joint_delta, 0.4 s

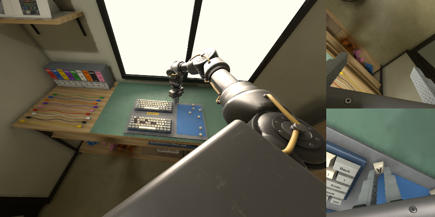R joints 87 34 -127 56 -63 22 -69, 566 -457 818, -15 -1 -99, 6 -100 0, 13. L joints -19 136 23 110 -69 39 134, 432 450 1195, 0 0 -100, 0 100 0, 110. Torso joints 766. Head -33 50. Camera 115 -42 1457, 54 -35 -77, -54 -84 0

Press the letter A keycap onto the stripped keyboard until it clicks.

R557511502580467479476490 L499500500498500500499500
